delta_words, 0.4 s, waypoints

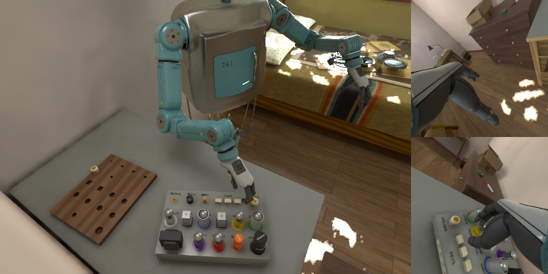R 97 674 430, 0 100 -2, 53 -2 -85, 39, tips 15 20 124, 24 74 126, 7 75 125. L 614 611 851, 0 100 0, -47 0 88, 96, tips 15 12 123, 21 -106 124, 4 -106 125. Base. Camera 816, -2 70 72, 100 3 0

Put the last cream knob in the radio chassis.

R left 152 up 25 near 5 cw 15 close 1t500500500i500500500m500499500 L right 0 B500500500
